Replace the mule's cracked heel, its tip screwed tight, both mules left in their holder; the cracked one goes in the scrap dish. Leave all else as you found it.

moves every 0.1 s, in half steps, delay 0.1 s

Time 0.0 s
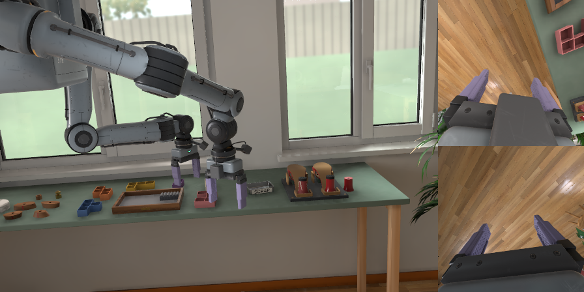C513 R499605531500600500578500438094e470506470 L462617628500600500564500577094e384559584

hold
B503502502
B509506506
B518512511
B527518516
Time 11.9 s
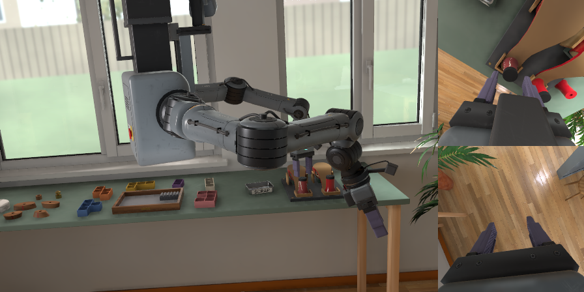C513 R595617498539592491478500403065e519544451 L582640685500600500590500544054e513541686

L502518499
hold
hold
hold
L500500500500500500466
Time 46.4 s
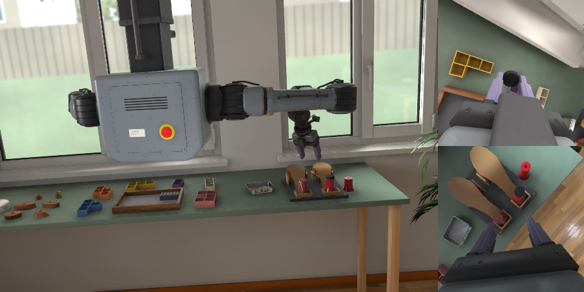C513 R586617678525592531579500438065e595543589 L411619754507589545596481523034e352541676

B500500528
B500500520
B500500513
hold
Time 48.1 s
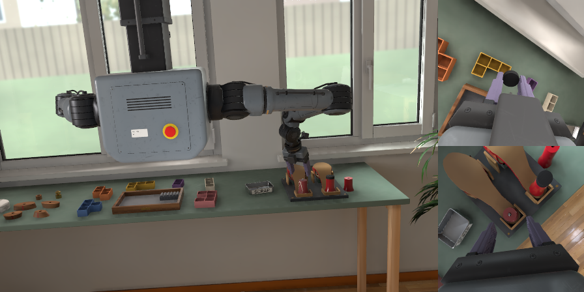C513 R579635680524591533581500441065e595546596 L400619751503589545594482529034e346541669

hold
R498500501
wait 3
R505520509500500500497
R511542517
R515552522
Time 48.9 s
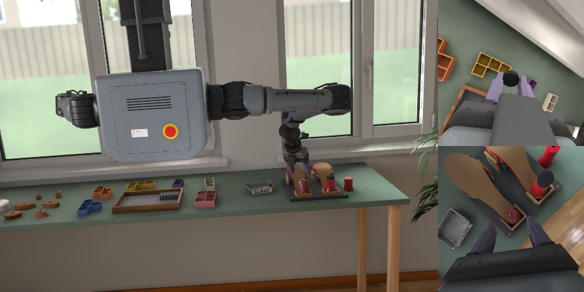C513 R579636681523591533581500441065e594547597 L400619751504589545594482529034e346541669

R515554522
R514550517
R510538513
R505520506
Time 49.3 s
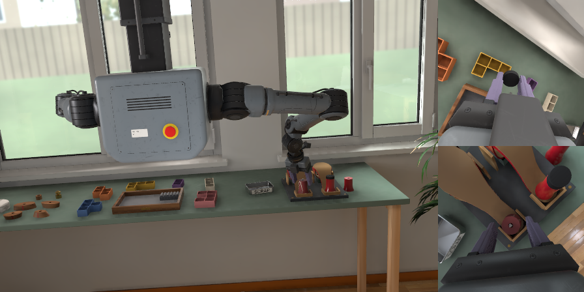C513 R582648686523592533581500441062e593551602 L400619751503589545594482529034e346541669

hold
hold
R502498499500500500462
hold
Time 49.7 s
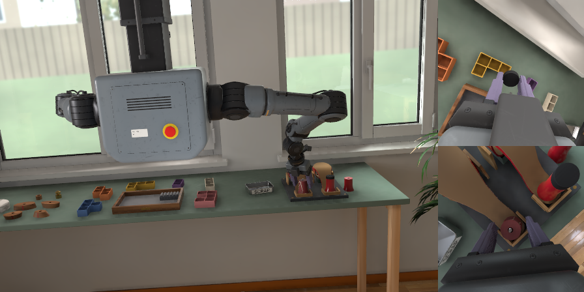C513 R583651687523591533581500441062e593552603 L400619751504589545594482529034e346541669

hold
hold
hold
hold
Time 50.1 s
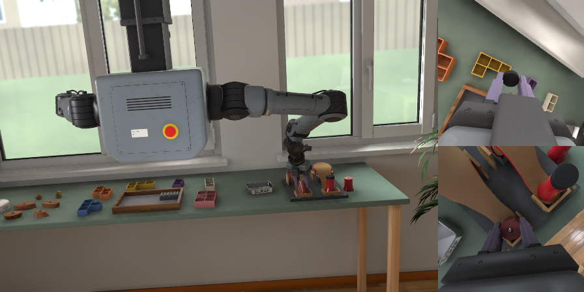C513 R583651687523591533581500441035e593552602 L400619751503589545594482529034e346541669

hold
hold
R500478500
R500454500
R501440502
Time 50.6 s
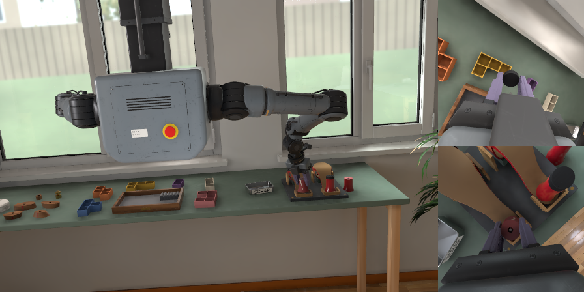C513 R583647687524591533581500441035e593552602 L399619751503589545594482529034e346541669

R501436502
R498432501
R494434505499498498500
R467448523499492498500
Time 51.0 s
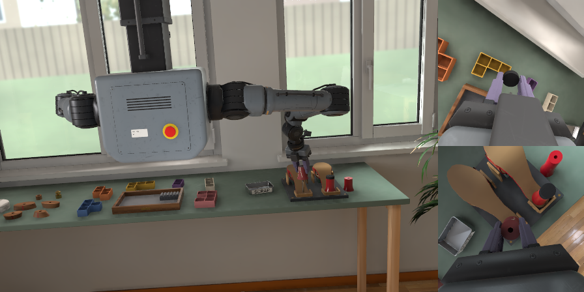C513 R582631687524591533581500442035e594547599 L400619751504589545594482529034e345541669

R435466544498484501500e492504547
R415488554498478501500e484508566
R409502559500476500500
R409506559500476500500
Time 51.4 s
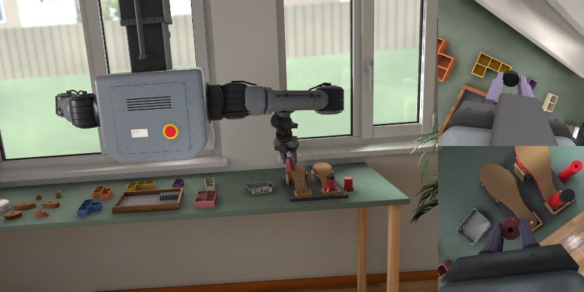C513 R568627697519592535588500453035e592548608 L400619751503589545594482529034e346541669

R409506559500476500500
R410506561500476500500
R412510560501476502500
R426530548503480500500
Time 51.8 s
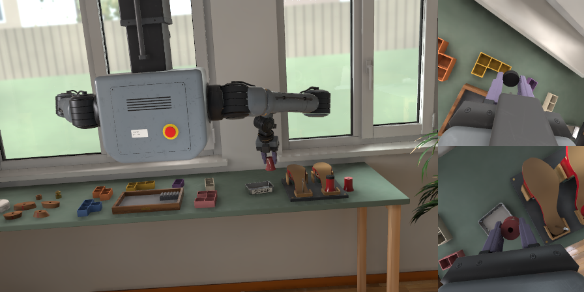C513 R547628710512592538595500470035e585552625 L400619751503589545594482529034e346542669

R442548536502486499500
R466552519502492499500
R488544507501496502500
R500526500
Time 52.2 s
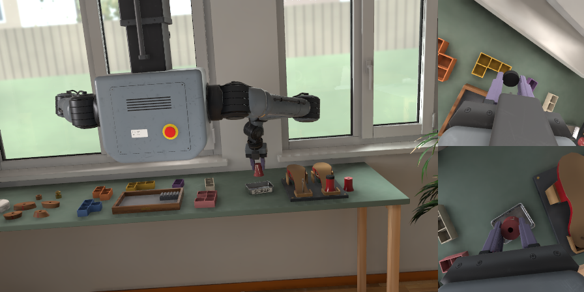C513 R537639717508591540598500480035e577559634 L399619751503589545594482529034e345542669

hold
hold
hold
R502518499
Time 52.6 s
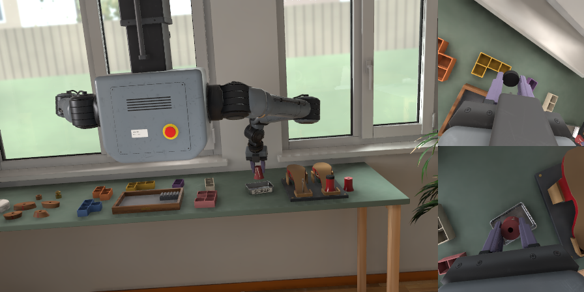C513 R537640717508591540598500480035e578559634 L400619751503589545594482529034e345542669

R500538500
R499550498
R500548500
R500538500
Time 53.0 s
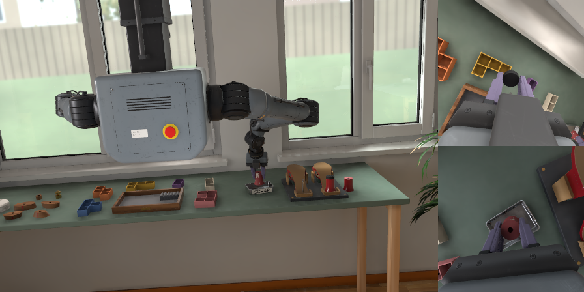C513 R537650717508592539598500479035e576563634 L400619751503589545594482529034e345542669

R500526500e495504504
R500518500
R500514500502500499525
hold
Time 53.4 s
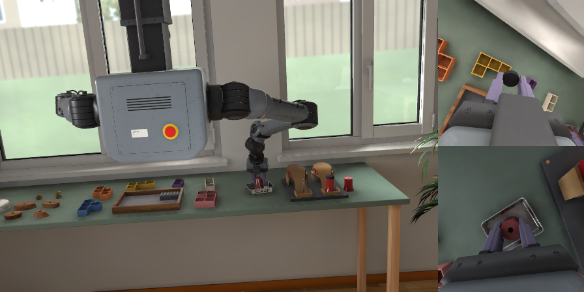C513 R537655717508591540598500480035e575564634 L400619751503589545594482529034e346541669

R500502500
hold
hold
hold
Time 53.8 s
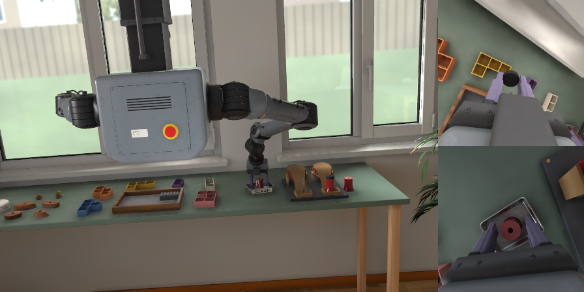C513 R537655717508591540598500480060e575564634 L400619751503589545594482529034e346542669

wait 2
R500478497
R499452493
R498430488
R499414486
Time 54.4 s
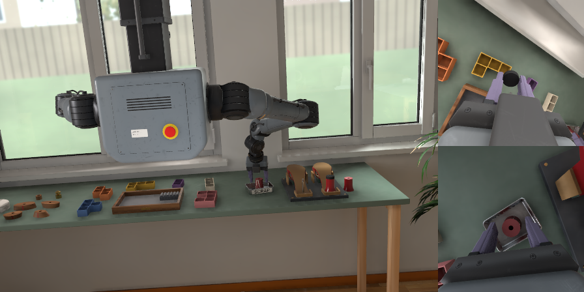C513 R537650716508591540598500480060e577562634 L400619751504589545594482529034e345541669

R509408483498502501500
R524410481497506500500
R554432478499514498500
R580460475499520498500
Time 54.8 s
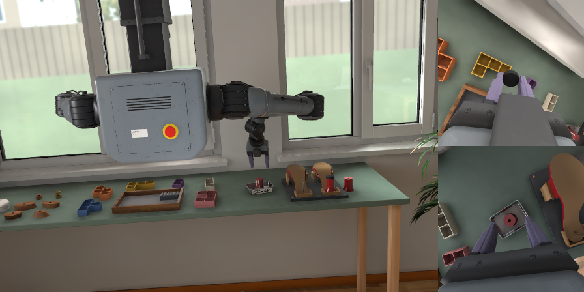C513 R539630712509591540597500478060e581555631 L400619751504589545594482529034e345542669

R597484474497522500500
R601496479500522500500
R602502478502524499500
R602504478502524499500
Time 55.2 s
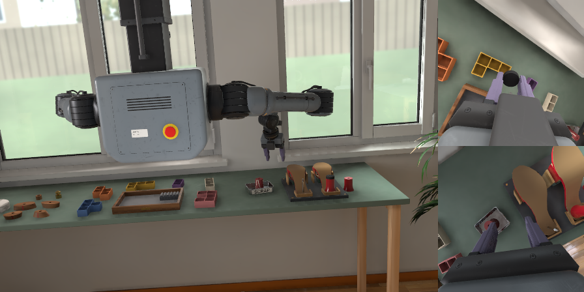C513 R559625707516591538593499462060e587551620 L400619751504589545594482529034e345542669

R602504478502522499500e516482459
R602502478502522499500
R601502479503524498500
R601504479503524498500
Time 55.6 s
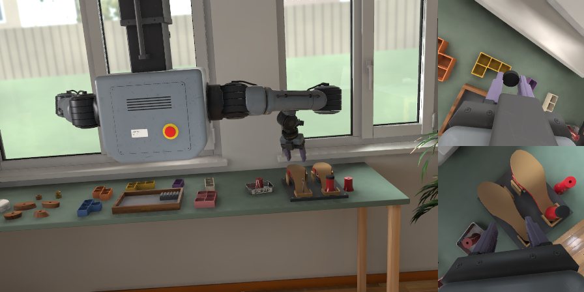C513 R585626702524591535583499444060e592547609 L400619751504589545594481529034e345541669

R601506479503522498500
R602510478503520498503
R598516479503518498500
R596522480503516498505
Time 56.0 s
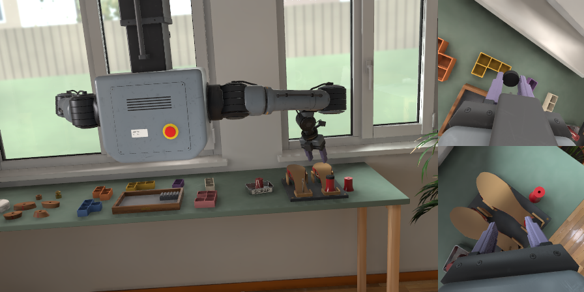C513 R608628697531589532572500431060e593547603 L400619751504589545594482529034e345541669

R588532482503512498500
R576536483503508498500
R554534488
R537528491
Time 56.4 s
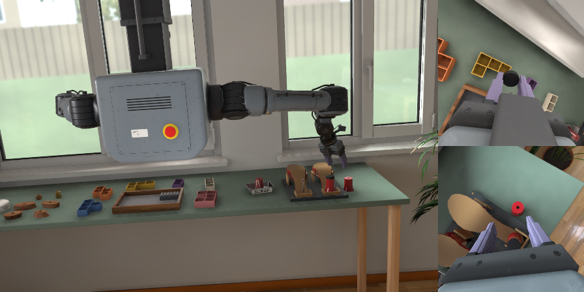C513 R625634694535589531567500426065e593548602 L400619751504589545594482529034e345541669

R518514496
hold
hold
R509520508
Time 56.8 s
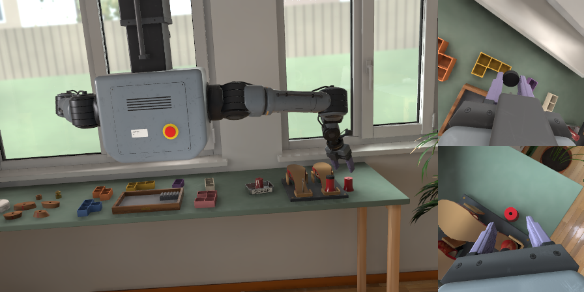C513 R630637692535588531567500426065e593549602 L400619751503589545594482529034e346541669

R518542516500502500497
R522556521
R525558521
R519550518
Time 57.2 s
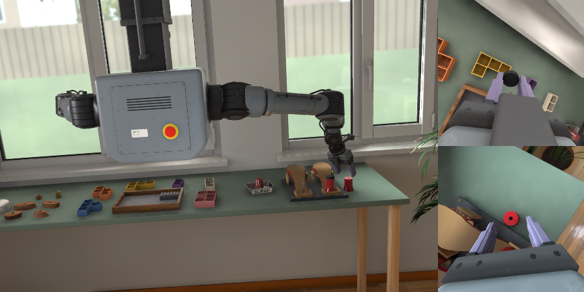C513 R634647696535589531566500425062e590555610 L400619751503589545594482529034e346541669

R516538513
R509522508
hold
hold
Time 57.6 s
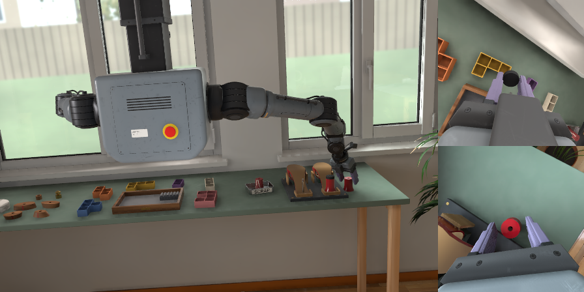C513 R636654698535588531566500425062e588559615 L400619751503589545594482529034e346541669

R502498499500500500462
R500500500
hold
hold
hold
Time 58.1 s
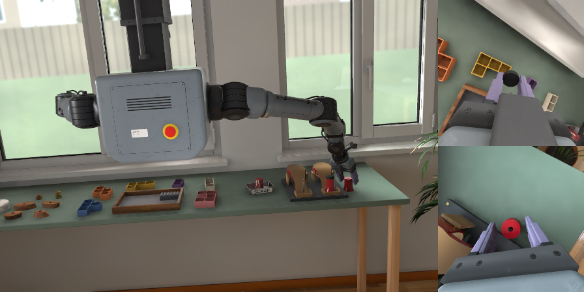C513 R636654698535588531566500425048e588559615 L400619751503589545594482529034e346541669

hold
hold
hold
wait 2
R500476500
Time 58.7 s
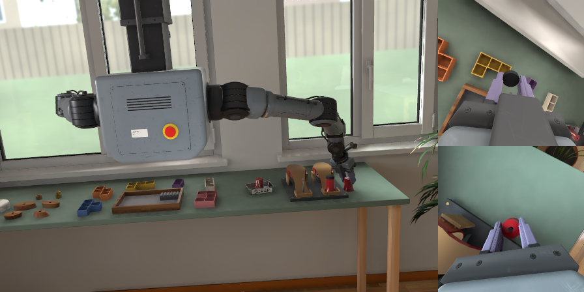C513 R636654698535588531566500425035e588559615 L400619751503589545594482529034e345541669

R500450500
R503426500
R500412500e514458479
R497404500
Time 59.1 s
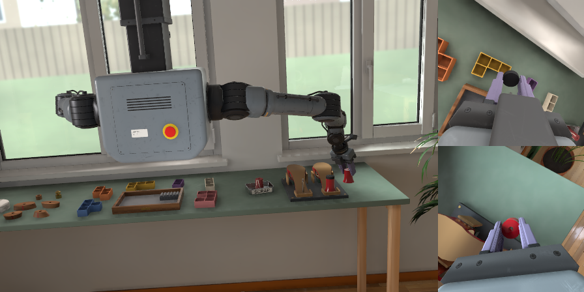C513 R636639698535588531566500425035e591551610 L400619751504589545594482529034e345541669

R488404497500498500500
R460424491500494500500
R429448485498492501500
R408476481498490501500
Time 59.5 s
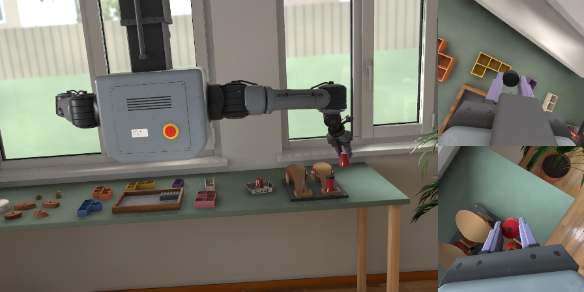C513 R630623697534588532568500427035e593546604 L400619751504589545594481529034e346541669

R401496481500488500500
R399506478498488501500
R399506478498488501500
R400504480500488500500
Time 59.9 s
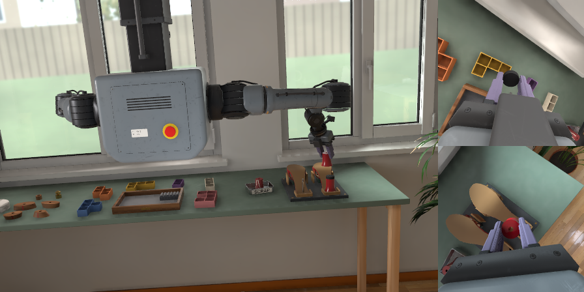C513 R608621692532588535575500433035e595544597 L400619751504589545594482529034e346541669

R400508480500488500500
R410518482500490503500
R424530484500492503500
R454538490500494500500
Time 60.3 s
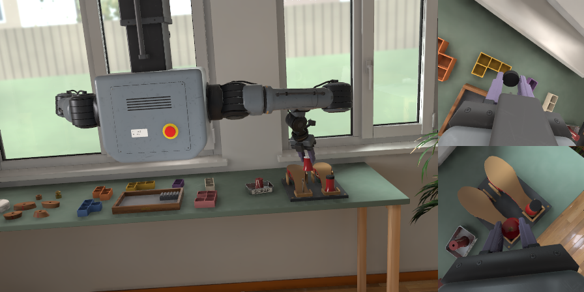C513 R587624688528588538580500440035e595544595 L400619751503589545594482529034e346541669

R482538496
R496522498
R500506500
hold
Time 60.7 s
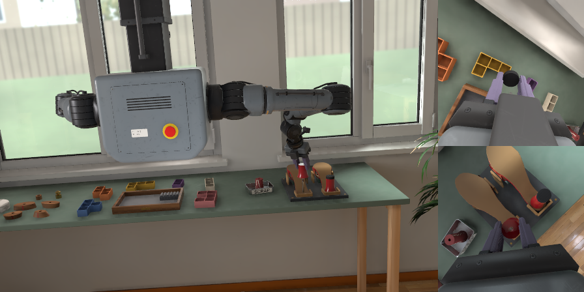C513 R583631687528588538581500441035e594546596 L400619751504589545594482529034e346541669

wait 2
R500504500
R501508502
R498510501
R500508500
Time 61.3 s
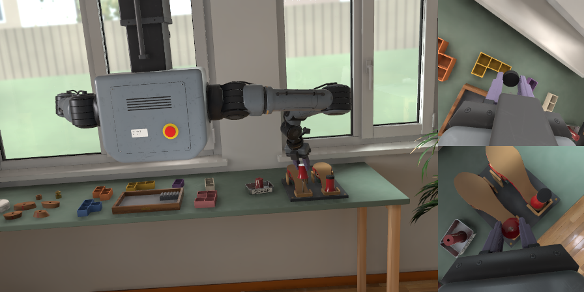C513 R583632687528588538581500441035e594546597 L400619751503589545594482529034e346541669

R500508500
R500510500
R500510500
R500508500
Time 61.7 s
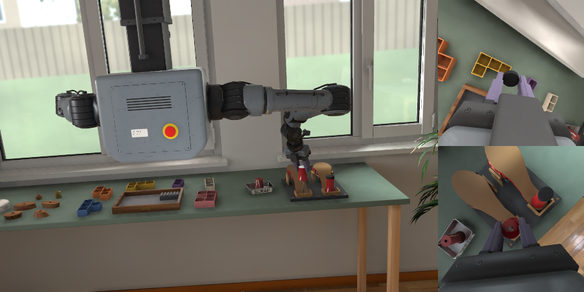C513 R583634687528588538581500441035e594547597 L400619751503589545594482529034e346541669

hold
R500502500
hold
hold
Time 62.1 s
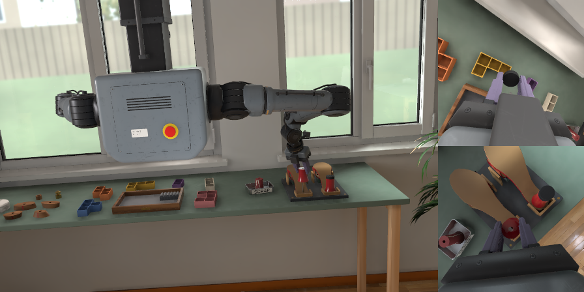C513 R583635687528588538581500441035e594547597 L400619751503589545594482529034e346541669

R500516500
R500534500
R498542501
R498542501e497508512
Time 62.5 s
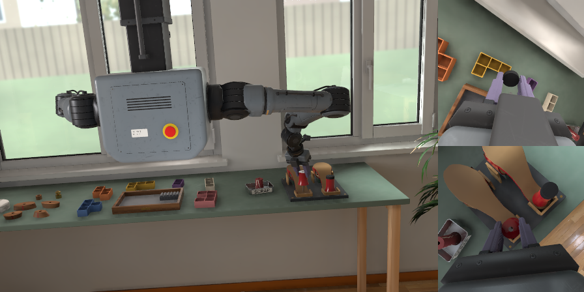C513 R583640687528588538581500441035e594548598 L400619751503589545594482529034e346541669

R500534500e497506510
R500524500e499504506
R500518500
R501512502500500500525
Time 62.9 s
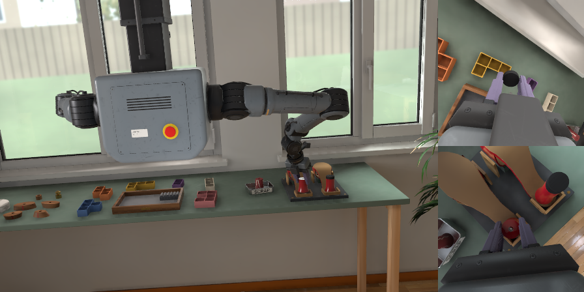C513 R583647687528588538581500441035e593550600 L400619751503589545594482529034e346541669

R502508499
hold
hold
hold
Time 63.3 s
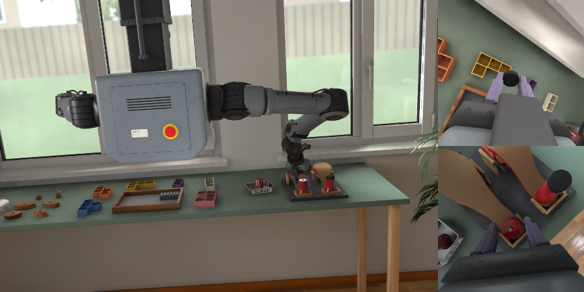C513 R583649687528588538581500441060e593551601 L400619751504589545594482529034e345541669

hold
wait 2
R493478491
R485452481
R482428481498500501500
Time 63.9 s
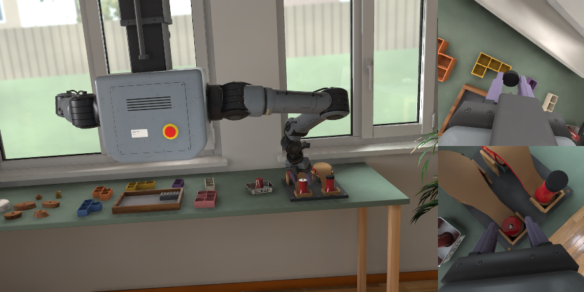C513 R581643685528588538581500441060e594549598 L400619751504589545594482529034e345541669

R483412485497498502500
R488406502494498505500
R494410515491498505500
R498428520492498503500
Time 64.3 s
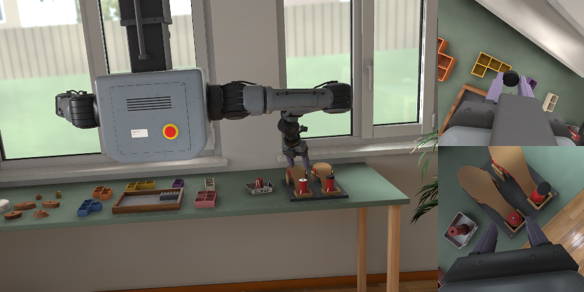C513 R579626684525590536582500442060e595545595 L400619751503589545594482529034e345542669

R500450516495498504500
R501474507
R500492503498500501500
hold
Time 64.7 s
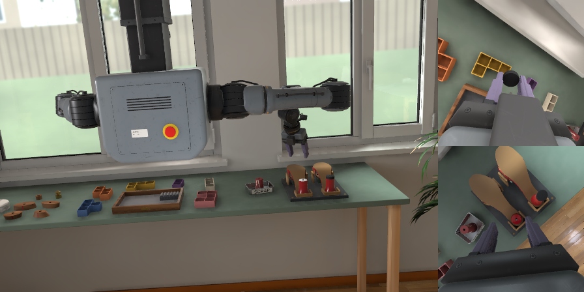C513 R579616686523591533582500443060e594543598 L400619751504589545594482529034e346542669

hold
hold
B500500496
B500500489
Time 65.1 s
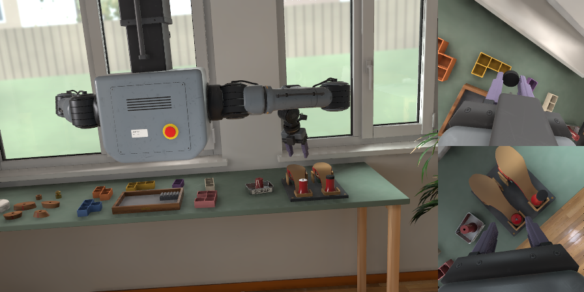C513 R579616686523592533582500443060e594543599 L400619751504589545594482529034e346542669

B500500480
B500500472
B500500464
B500500457
